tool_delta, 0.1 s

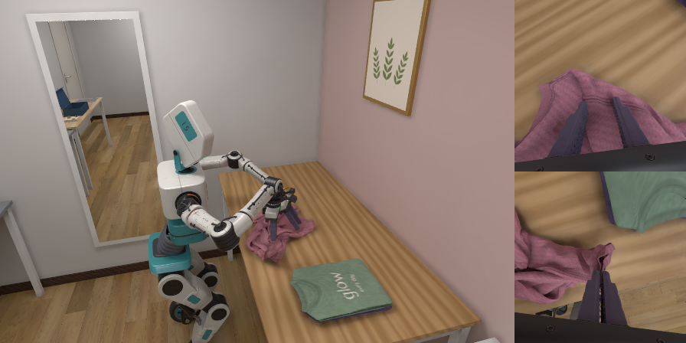R 47 873 1168, 0 100 0, -20 0 -98, 3. L 189 1008 1452, 51 85 -15, -29 0 -96, 42. Base. Camera 1050, -1 43 90, 100 3 0

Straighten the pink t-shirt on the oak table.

R500500500500500500498 L496500506500500500500 B500500500
